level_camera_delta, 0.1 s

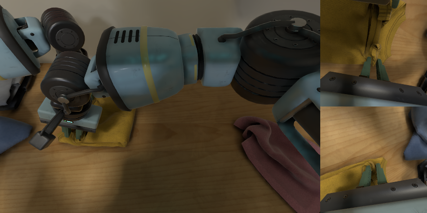R -232 364 193, -40 92 0, -92 -40 1, 16. L -235 362 328, -13 99 0, -99 -13 1, 16. Base. Head 0 52. Camera 397, 0 79 62, 100 0 0

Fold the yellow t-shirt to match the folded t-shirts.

R500500501499500500501 L500501501 B500500500
